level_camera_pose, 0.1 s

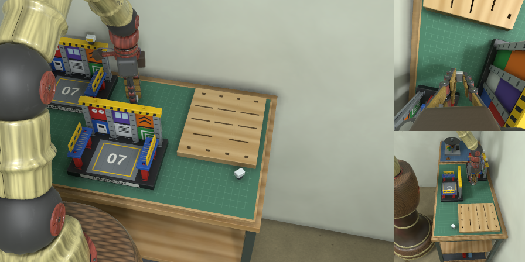R -184 995 975, 0 100 1, 7 1 -100, 17. Base. Camera 1094, 0 76 65, 100 -1 0
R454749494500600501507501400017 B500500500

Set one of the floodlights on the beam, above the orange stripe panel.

R455734490500600500503500400008
